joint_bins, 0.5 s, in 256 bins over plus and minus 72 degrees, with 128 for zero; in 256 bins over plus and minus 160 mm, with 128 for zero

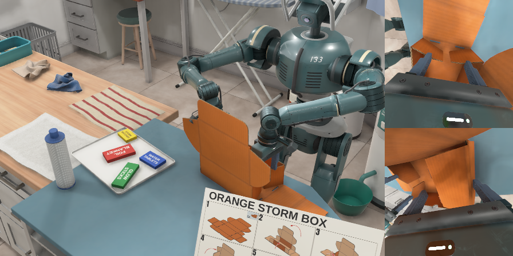R joints 79 36 -74 96 -89 80 -114, 492 -81 110, 6 38 -92, -14 -91 -38, 110. L joints 107 24 -113 84 -73 75 -44, 520 110 101, 3 -1 -100, 99 -14 3, 79. Torso joints 476. Base. Camera 1574 720 1086, -63 -55 -55, -64 77 -4

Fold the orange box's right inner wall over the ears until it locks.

123 136 132 132 130 122 122 179 128 128 128 128 128 128 128 187 128 128 128 128
